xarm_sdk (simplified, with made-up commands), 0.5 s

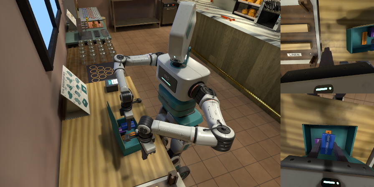R 428 11 122, 0 -1 -100, 14 99 -1, 51. L 454 300 195, 0 0 -100, -3 -100 0, 0. Base. Camera 681 703 1008, -34 -69 -64, -90 44 0
right.set_servo_cartesian([428.5, 10.5, 121.6, -179.6, -0.2, 171.8])
right.set_gripper_position(337)
left.set_servo_cartesian([453.9, 299.7, 195.5, -179.8, 0.1, -1.8])
left.set_gripper_position(0)
base.move(0.0, 0.0, 0.0)

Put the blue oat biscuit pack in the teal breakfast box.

right.set_servo_cartesian([432.2, 82.1, 106.5, -179.6, 0.0, 177.9])
right.set_gripper_position(323)
left.set_servo_cartesian([453.8, 299.7, 195.6, -179.9, 0.1, -1.8])
left.set_gripper_position(1)
